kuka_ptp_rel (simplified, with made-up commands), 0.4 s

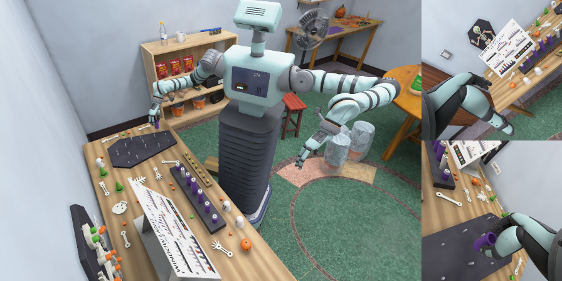R joints -30 38 33 124 78 -80 15, 261 -486 152, 0 -1 -100, 100 -2 0, 21, tips 13 22 104, 20 55 106, 6 55 105. L joints 25 98 -11 118 115 -68 29, 419 350 373, 0 0 -100, -91 42 0, 81, tips 13 10 103, 18 -89 104, 3 -90 105. Torso joints 331. Base. Camera 1086 335 957, -67 -37 -65, -47 88 -2

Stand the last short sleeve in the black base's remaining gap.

R: PTP_REL {A1 11.80, A2 3.22, A3 -12.12, A4 5.14, A5 -7.29, A6 -8.26, A7 18.15}
R: GRIP(17.2)
L: PTP_REL {A1 0.03, A2 0.09, A3 0.08, A4 -0.03, A5 0.15, A6 -0.04, A7 -0.03}
